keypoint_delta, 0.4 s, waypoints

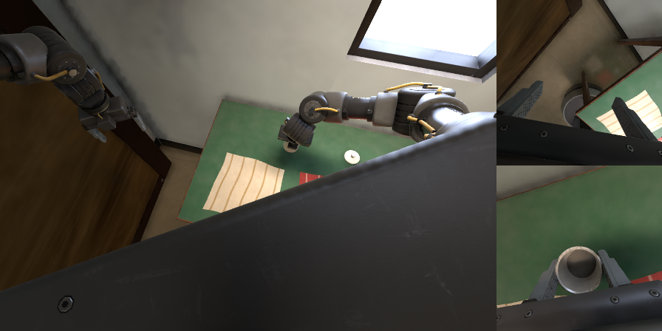R 170 766 446, 10 93 36, 96 0 -28, 59. L -385 607 382, 0 100 0, 94 0 34, 110. Base. Head -20 66. Camera 862, 0 91 41, 100 0 0

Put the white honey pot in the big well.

R630501447537500504505499480 L500500500 B500500500 E500500
